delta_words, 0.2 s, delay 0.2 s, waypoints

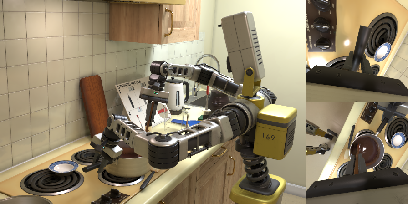R 3 433 1409, -16 96 -21, -96 -20 -20, 9. L -186 581 1246, -37 91 19, -77 -41 48, 23. Base. Camera 673, 1 25 97, 100 -4 0

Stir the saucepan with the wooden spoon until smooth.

R left 1 up 1 near 1 tipaway 0 close 9 L right 0 tipaway 1 ccw 1 close 6 B500500500
